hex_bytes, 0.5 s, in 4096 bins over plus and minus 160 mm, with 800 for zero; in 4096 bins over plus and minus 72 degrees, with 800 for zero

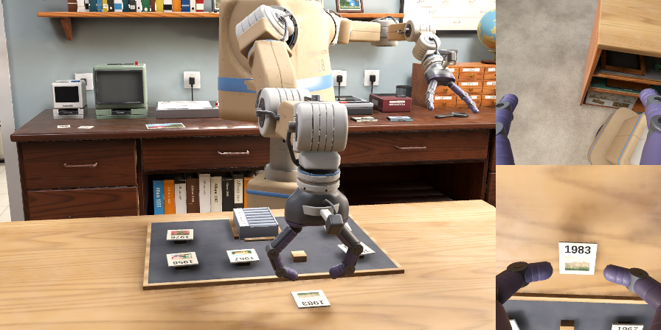R 99 374 769, -1 100 7, -99 0 -14, 48, tips 0 -33 130, 0 32 130. L 576 233 1562, 15 68 -72, -95 -10 -29, 126, tips 0 75 146, 0 -74 147. Base. Camera 1256, 0 25 97, 100 0 0

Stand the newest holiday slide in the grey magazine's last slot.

8257FF9D77F27FC8019E58008008008008008007FE802805800800800000800800800800800800800800800
